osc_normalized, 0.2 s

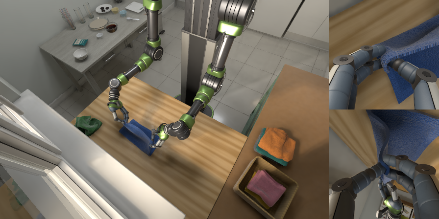R 586 -141 900, 30 68 -67, -91 0 -41, 0, tips 0 -6 142, 12 6 144, -12 7 144. L 606 94 893, 61 -34 -71, -58 -80 -12, 0, tips 0 7 142, 12 -6 145, -12 -4 144. Base. Camera 820 407 1833, -40 -35 -85, -57 82 -7

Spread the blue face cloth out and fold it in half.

[-0.055, 0.000, -0.049, -0.008, -0.027, -0.021, 1.00, 0.000, 0.000, 0.000, 0.000, 0.000, 0.000, 0.000, 0.000, 0.000, -0.055, 0.008, -0.038, 0.021, -0.029, -0.012, 1.00, 0.000, 0.000, 0.000, 0.000, 0.000, 0.000, 0.000, 0.000, 0.000, 0.000, 0.000, 0.000]
